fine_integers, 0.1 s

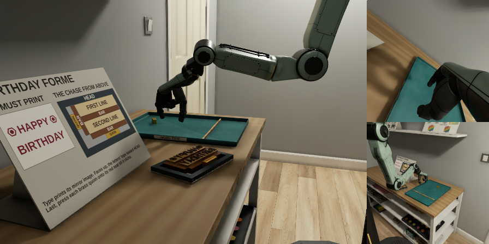R 587 222 76, 3 -8 -100, 100 3 3, 38, tips 19 16 149, 19 95 150, 8 52 90, -13 48 79. Base. Camera -53 1205 349, 50 -83 -24, -86 -51 0
58709,22208,7645,21345,21950,-597,3838,1922,1628,14881,1904,9541,15003,820,5211,8984,-1330,4828,7935,0,0,0

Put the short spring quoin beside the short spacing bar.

62872,19039,7454,23730,19506,-443,3825,1916,1649,14881,1901,9535,15005,822,5213,8953,-1327,4832,7861,0,-7,0
